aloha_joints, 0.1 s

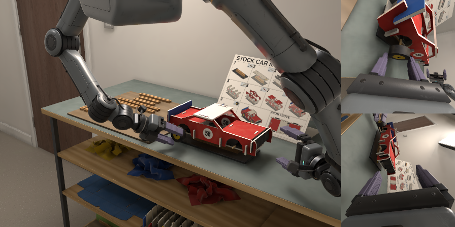R joints 30 42 -76 54 -27 75 103, 397 -205 130, 8 100 0, 0 0 100, 94. L joints -29 31 -58 95 48 5 -100, 216 139 56, 87 -21 -45, 26 -59 76, 54. Torso joints 751. Base. Camera -360 -893 610, 44 82 -37, 88 -47 0
[-0.514, 0.545, -1.015, 1.651, 0.842, 0.082, -1.748, 0.57, 0.517, 0.739, -1.329, 0.938, -0.466, 1.314, 1.794, 1.00, 0.751, 0.000, 0.000, 0.000]

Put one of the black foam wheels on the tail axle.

[-0.501, 0.553, -1.006, 1.654, 0.828, 0.069, -1.741, 0.52, 0.517, 0.739, -1.329, 0.938, -0.466, 1.314, 1.794, 1.00, 0.751, 0.000, 0.000, 0.000]
